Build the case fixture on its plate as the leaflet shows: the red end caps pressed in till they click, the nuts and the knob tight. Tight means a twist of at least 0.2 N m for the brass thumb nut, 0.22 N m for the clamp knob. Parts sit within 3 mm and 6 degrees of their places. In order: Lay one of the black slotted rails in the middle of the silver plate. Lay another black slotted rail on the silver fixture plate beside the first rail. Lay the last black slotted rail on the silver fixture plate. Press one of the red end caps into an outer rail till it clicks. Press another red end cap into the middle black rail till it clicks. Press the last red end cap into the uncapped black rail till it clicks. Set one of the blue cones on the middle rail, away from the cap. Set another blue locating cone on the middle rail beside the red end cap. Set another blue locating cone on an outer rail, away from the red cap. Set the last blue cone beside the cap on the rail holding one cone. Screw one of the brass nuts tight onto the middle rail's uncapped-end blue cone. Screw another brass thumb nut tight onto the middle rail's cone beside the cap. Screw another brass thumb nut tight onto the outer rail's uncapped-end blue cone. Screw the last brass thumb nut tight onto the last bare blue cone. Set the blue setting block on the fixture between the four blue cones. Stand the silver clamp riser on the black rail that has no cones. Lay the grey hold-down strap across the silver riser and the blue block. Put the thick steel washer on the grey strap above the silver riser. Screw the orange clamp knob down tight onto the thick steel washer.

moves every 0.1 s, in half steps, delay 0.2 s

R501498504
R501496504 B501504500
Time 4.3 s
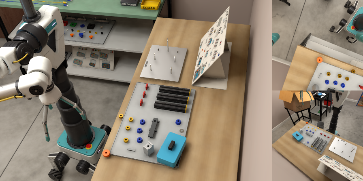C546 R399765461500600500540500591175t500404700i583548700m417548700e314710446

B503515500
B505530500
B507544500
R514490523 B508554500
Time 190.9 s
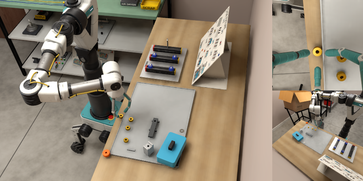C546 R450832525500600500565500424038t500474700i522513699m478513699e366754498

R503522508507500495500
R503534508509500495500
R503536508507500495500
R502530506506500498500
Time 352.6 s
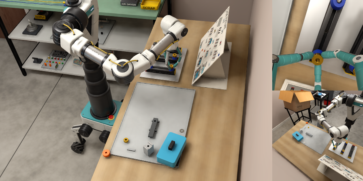C546 R522827600500600500548500588019t500484698i513508699m486509699e461771537

hold
R499498503500496500500t500511497i484493494m514490494
R499498503500486500500t500504499i495498498m505497498
R501498502500446500500t500499500i501500500m499500500
R501498502500404500500t500499500i501501500m499501500
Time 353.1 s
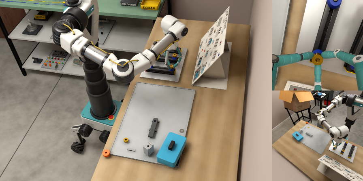C546 R522827600500600500550500587019t500484698i514507699m486509699e462771537

R501498502500372500500t500498500i502501500m499501500
R499498503500362500500t500498500m499502500
R499496503500358500500i502500500m498501500
R497498503500358500500
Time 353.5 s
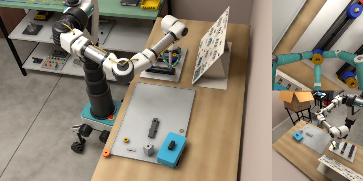C546 R522827600500600500505500600024t500482699i516510699m485510699e462769537

R499498503500358500500
R499498503500358500500t500499500i502501500m499501500
R499498503500358500500m499501500
R499498503500358500500t500498500m498500500
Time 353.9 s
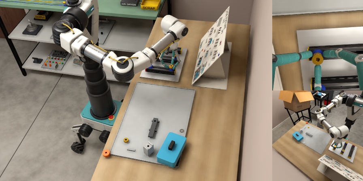C546 R522827600500600500427500568027t500480699i517510699m483511699e462766536

R499498503500358500500
R499496503500358500500
R499498503500358500500t500499501
R499498503500358500500
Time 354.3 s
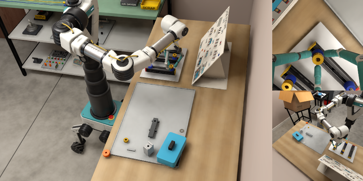C546 R522827600500600500401500489031t500478699i519511699m481511699e462763535

R499498503500358500500
R499498503500358500500
R499498503500358500500
R499498503501358502500
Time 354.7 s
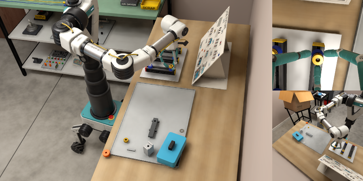C546 R522827600500600500444500417032t500477700i519511699m481511699e462761535

R499498503501358502500
R499498503500358500500
R499498503502358499500
R499498503500358500500
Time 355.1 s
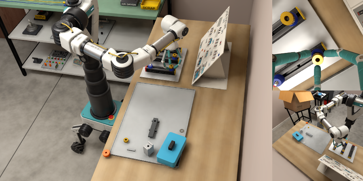C546 R522827600499600500527500404032t500477700i519511699m481511699e462759535

R499498503500358500500
R499498503500358500500
R499498503500358500500
R499498503500366500500
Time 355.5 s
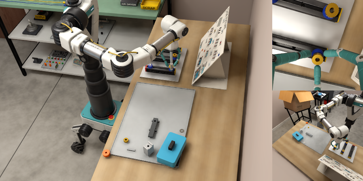C546 R522827600500600500591500458032t500477700i519511699m481511699e462757534

R499498504500406500500
R499498503500452500500
hold
hold
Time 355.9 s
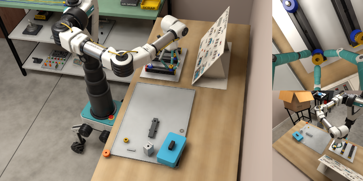C546 R522827600500600500594500535032t500477700i519511699m481511699e462756534

hold
R499498503500502500500t500503500i498499500m502499500
R499498503500506500500t500506500i496498500m507496500
R499498503500508500500m504498500
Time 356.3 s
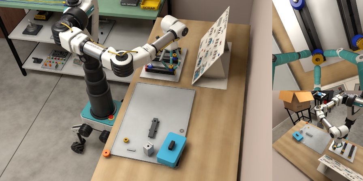C546 R522827600500600500591500541031t500477700i519511699m481511699e462756534

R499498504500516500500t500506500i496498500m504498500
R499498504498552501500t500501500i496498500m500501500
R499498504498594501500t500504499i496498499m505497499
R499498503500622500500t500510496i488494495m513492495
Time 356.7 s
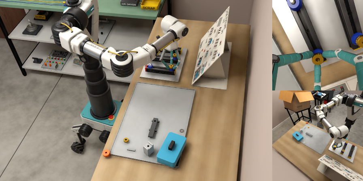C546 R522827600500600500594500534023t500483700i516509700m484509700e462756534

R501498502500634500500t500516494i483491493m519487492
R499498503500636500500t500513495i486493494m515489493
R499496503500636500500t500514495i483492493m516488493
R499496503500636500500t500515495i481491493m518486492
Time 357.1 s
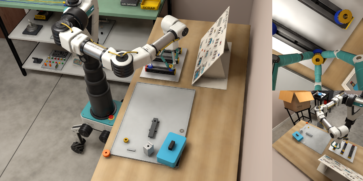C546 R522827600499600500593501463019t500484699i514507699m487509699e462757534

R499496503500636500500t500516494i480491492m519485491
R499496503498638501500
R499496503498638501500e499516503
R499496503497636499500
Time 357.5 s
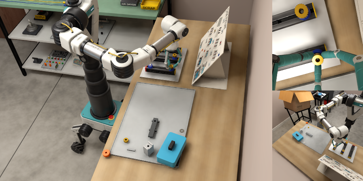C546 R522827600499600501536501407019t500485699i514508699m486509699e462759534

R499496503497636499500
R499496503500636500500
R499496503500638500500
R499496503500638500500
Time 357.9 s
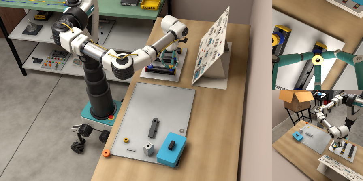C546 R522827600500600500455500411019t500485699i514508699m486509699e462761535

R497496503498632501500
R499496503498610501500
R499496503498588501500
R499496503499570498500
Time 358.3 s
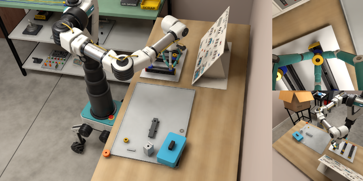C546 R522827600499600500404499472019t500485699i514508699m486508699e462763535

R497496503499564498500
R499496503500562500500
R499496504500562500500
R499496504500562500500t500515495i480491492m519484491
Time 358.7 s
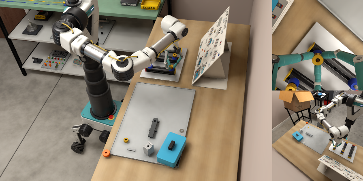C546 R522827600500600500401500516019t500485699i514508699m486508699e462764535

R499496504500562500500
R499496503500562500500
R499496504498558501500t500513496i483493494m515486493
R499496504498548501500t500514496i480492493m517484492
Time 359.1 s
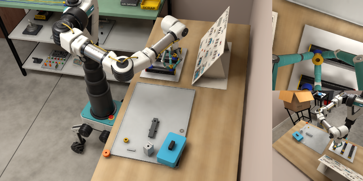C546 R522827600500600500414499552019t500485699i514508699m486508699e462765535

R499496504500534500500t500515495i479492492m518484491
R499498503500488500500
hold
hold
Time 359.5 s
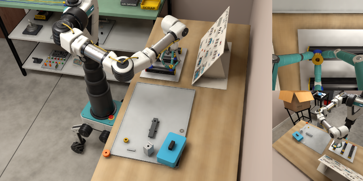C546 R522827600499600500431499572019t500484699i514507699m487508699e462766536

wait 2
Rt500522492i473486488m527481487
R499498503500504500500t500526490i469483484m531479483
R499498503500508500500i468483484m532478483
R499498503500514500500
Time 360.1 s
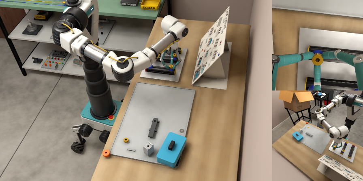C546 R522828600499600500423499564018t500485699i513508699m486507699e462766536

R499496504500520500500
R499496503500522500500i468483484
R499496503500522500500
R499498503500522500500
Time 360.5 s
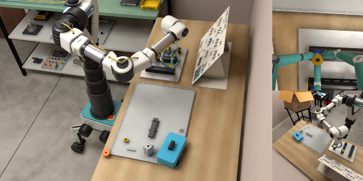C546 R522828600499600500428499570018t500485699i513507698m486508699e462766536

R499498503500524500500
R499496503500524500500
R499496503498524501500
R499498503498522501500i466486484m530476483
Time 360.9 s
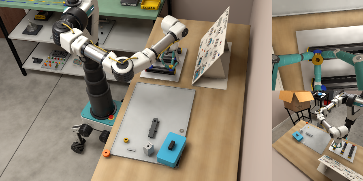C546 R522828600499600501438499579018t500485699i514507699m487508699e462766536

R499498503498522501500
R499498503499522498500
R499496503499522498500
R499496503500522500500m529474483
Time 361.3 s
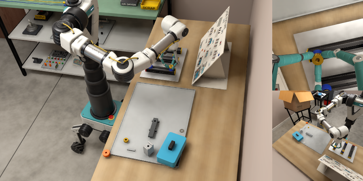C546 R522828600499600500450500586018t500485699i514507699m487509699e462767536

R499498503500520500500
R499498503500516500500
R499496503500512500500i465487484
R499496503500510500500
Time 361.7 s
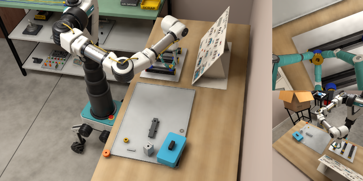C546 R522828600499600500461500592018t500485699i514506699m487508699e462767536

R499496503500510500500
R499498503500508500500
R499498503500508500500i465488484m529473483
R499496503500508500500
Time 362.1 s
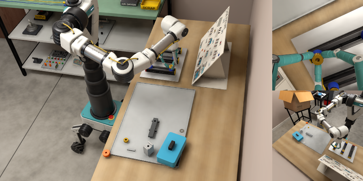C546 R522828600500600500467500594018t500485699i514506699m487509699e462767536

R499496503500508500500
R499496503500508500500
R499498503500510500500i465489484m528472482
R499498503498510501500
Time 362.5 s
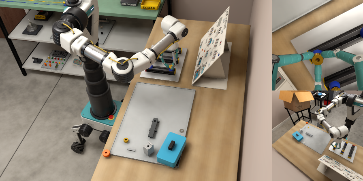C546 R522828600500600501471499596018t500485699i514507699m487508699e461768536

R499496503498510501500
R499496503500508500500
R499496503500508500500
R499496503500508500500
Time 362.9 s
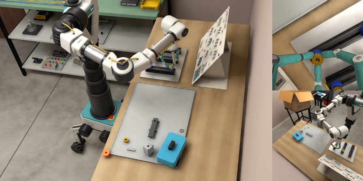C546 R522828600499600500476500597018t500485699i514507699m487508699e462768536

R499496503500510500500
R499496503500510500500i465490484m528471482
R499498503500510500500
R499498503500508500500
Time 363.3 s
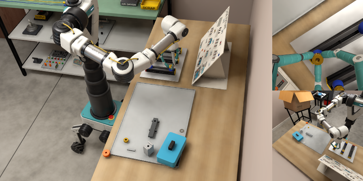C546 R522828600499600500480500598018t500485699i514506699m487508699e462768536

R499496503500508500500
R499496503499508498500
R499496503499510498500
R499496503500510500500i464491484m527470482
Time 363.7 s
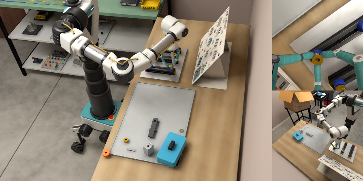C546 R522828600499600501484499599018t500485699i514507699m487508699e461768536

R499496503500510500500
R499498503498508501500
R499498503500500500500
hold
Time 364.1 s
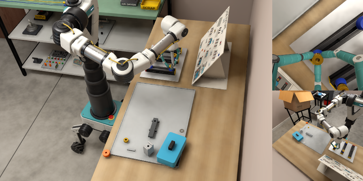C546 R522828600500600501489499599018t500485699i514507699m487508699e461768536

hold
R499498503500500500500
hold
Rt500519493i474491490m521477488
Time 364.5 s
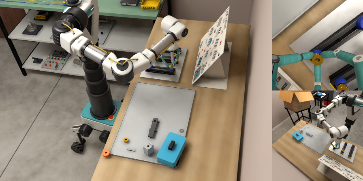C546 R522828600500600501488499599018t500485699i514507698m487508699e461768536

Rt500507498i491498497m507492497
Rt500499500i500501500m499500500
Rt500499500i501501500m499500500
Rt500498500i501501500m498500500
Rt500498500i501501500m498500500
R499498503t500495500i504504500m495502500
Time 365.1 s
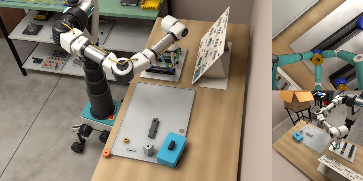C546 R522828600500600501488499599022t500482699i516507699m485510699e461768536

Rt500493500i506505500m493503500
hold
hold
hold
hold
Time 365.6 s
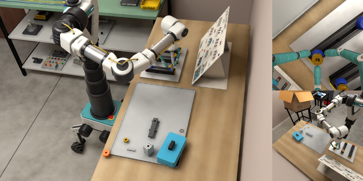C546 R522828600500600501489499599037t500475699i522512699m479512699e461768536

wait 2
R499494503
R499480503
R499460503
R495432498500496500500e502446489
R490412489500490500500e497426480
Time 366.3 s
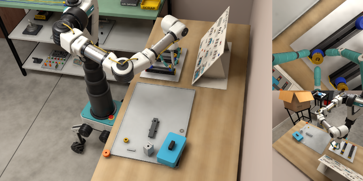C546 R522826600500600501489499599039t500474699i522513699m478513699e461768536

R475420458499472498500e476420455
R456446429500452500500e448440431
R444474405500438500500e430472421
R438488397501434502500e418490418
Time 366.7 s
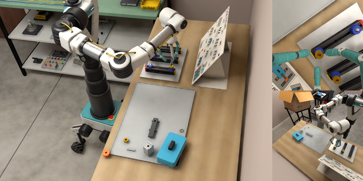C546 R520813596500600500478500598039t500474699i522513699m478513699e461757533

R439494398500432500500
R439498398498432501500
R439498398498432501500
R439498398498432501500
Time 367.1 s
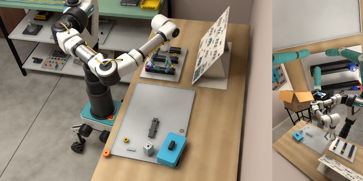C546 R509811577501600501442500581039t500474699i522513699m478513699e447753518

R439498398498430501500
R439496398498430501500
R439496398499430503500
R439496398501432502500
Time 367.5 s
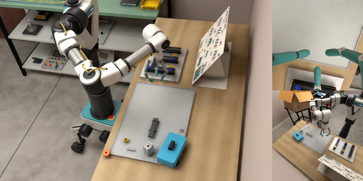C546 R499811558501600500414500550039t500474699i522513699m478513699e430753507

R438498397500432500500
R438498397500432500500
R437498397498430501500
R439498398498430501500
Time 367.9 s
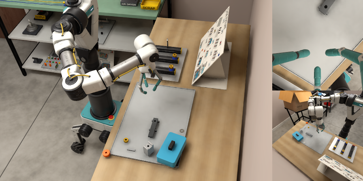C546 R488811540500600501401500511039t500474699i522513699m478513699e413753500

R439496398498430501500
R441496398498432501500
R438496397498432501500
R438498397500432500500
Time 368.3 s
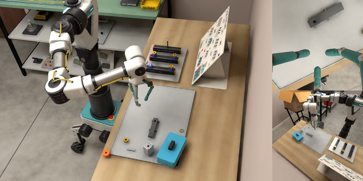C546 R477811521500600500405500469039t500474699i522513699m478513699e395752496

R438500397500430500500
R439506398499430498500
R443526403497434499500
R448548412498440501500
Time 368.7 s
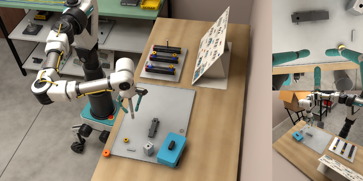C546 R467811502500600501426500433039t500474699i522513699m478513699e380752496

R460574434498454501500
R474586456498470501500
R485578480497484499500
R494556494
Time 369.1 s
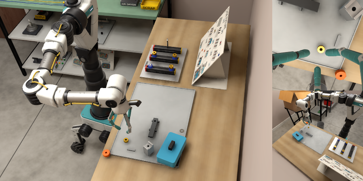C546 R458821487500600500452500412039t500474699i522513699m478513699e370752497

R498530501
R499510503500500500500
hold
hold
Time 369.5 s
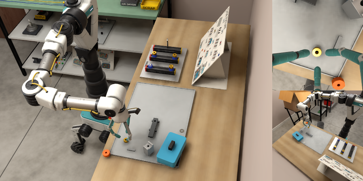C546 R457830485500600500457500410039t500474699i522513699m478513699e369754497

R499498504
hold
hold
hold
R501496504
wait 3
